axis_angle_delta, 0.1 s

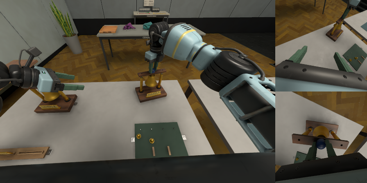R 648 -120 1029, 0 1 -100, 58 -82 -1, 29. L 487 261 1086, 53 -55 -64, -72 -70 1, 90. Base. Camera 167 -3 1364, 67 -3 -74, -4 -100 0

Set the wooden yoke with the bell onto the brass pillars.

right position: 0.0 0.0 -0.2; gripper: 2.1
left position: 0.0 0.0 0.0
base: 0.0 0.0 0.0
